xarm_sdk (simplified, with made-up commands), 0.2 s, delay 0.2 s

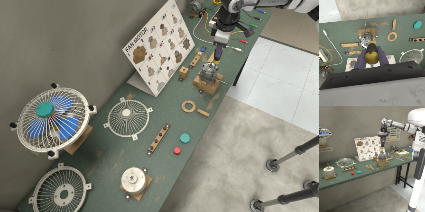R 719 -31 275, 1 0 -100, -15 99 0, 31. Base. Camera 563 596 913, 31 -39 -87, -84 -53 -6
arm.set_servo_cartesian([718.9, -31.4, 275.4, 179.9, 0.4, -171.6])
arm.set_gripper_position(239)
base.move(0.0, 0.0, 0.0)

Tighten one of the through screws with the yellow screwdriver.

arm.set_servo_cartesian([718.6, -31.0, 270.4, 180.5, 0.1, -151.2])
arm.set_gripper_position(166)
base.move(0.0, 0.2, 0.0)
